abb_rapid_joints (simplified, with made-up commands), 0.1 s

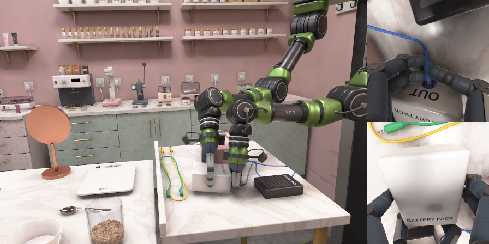R joints -11 41 55 30 -70 125, 731 -59 44, 3 -1 -100, -47 -88 -1, 84, tips 0 -51 145, 12 50 147, -12 50 146. L joints -21 37 58 -19 -84 -106, 655 -22 8, -15 -27 -95, 60 74 -30, 2, tips 0 9 126, 12 -12 134, -12 -9 131. Torso joints 664. Base. Camera 1126 575 401, -43 -87 -24, -89 45 -3
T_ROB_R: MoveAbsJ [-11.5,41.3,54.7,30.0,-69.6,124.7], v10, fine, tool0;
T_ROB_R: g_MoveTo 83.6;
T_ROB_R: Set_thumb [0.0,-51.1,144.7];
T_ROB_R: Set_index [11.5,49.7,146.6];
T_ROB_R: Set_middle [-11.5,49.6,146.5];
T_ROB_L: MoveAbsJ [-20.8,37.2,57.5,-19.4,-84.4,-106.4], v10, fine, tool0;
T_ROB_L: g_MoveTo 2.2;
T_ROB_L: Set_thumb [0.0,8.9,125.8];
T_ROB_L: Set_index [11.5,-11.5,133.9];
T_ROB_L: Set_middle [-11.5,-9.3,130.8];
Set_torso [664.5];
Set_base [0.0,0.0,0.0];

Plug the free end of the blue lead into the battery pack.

T_ROB_R: MoveAbsJ [-11.3,42.2,52.2,31.2,-69.9,123.9], v150, fine, tool0;
T_ROB_R: g_MoveTo 68.8;
T_ROB_R: Set_thumb [0.0,-18.4,140.1];
T_ROB_R: Set_index [11.5,23.2,144.5];
T_ROB_R: Set_middle [-11.5,24.2,144.4];
T_ROB_L: MoveAbsJ [-20.7,36.4,59.8,-19.4,-85.0,-106.6], v100, fine, tool0;
T_ROB_L: g_MoveTo 0.0;
T_ROB_L: Set_thumb [0.0,-2.2,118.3];
T_ROB_L: Set_index [11.5,5.1,121.7];
T_ROB_L: Set_middle [-11.5,5.1,122.7];
Set_base [-0.1,-0.1,0.0];
